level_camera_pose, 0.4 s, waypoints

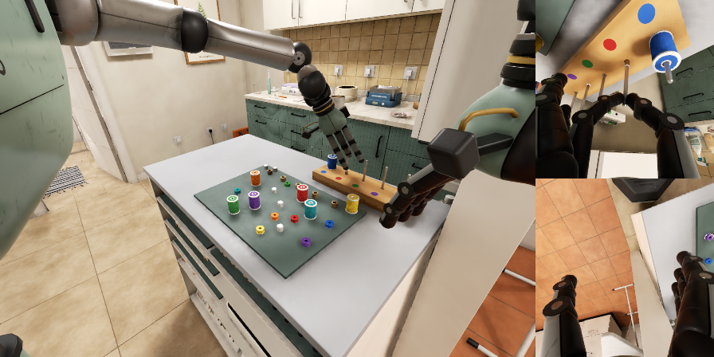R 183 177 161, 0 100 0, -44 0 90, 126, tips 0 -75 145, 23 74 147, 0 74 147, -23 74 147. L 234 306 695, 50 86 -6, 10 1 99, 1, tips 0 11 145, 23 -79 144, 0 -8 147, -23 -82 144. Base. Camera 422, -3 49 87, 100 5 0
R546544290500600500456500590126t500500500i500500500m500500500r500500500 L558576424550586494510501599001t500500500i500500500m500500500r500500500 B500500500

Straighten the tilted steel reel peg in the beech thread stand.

L559578424550586494510501599000t500491496i500501501m500513493r500503501
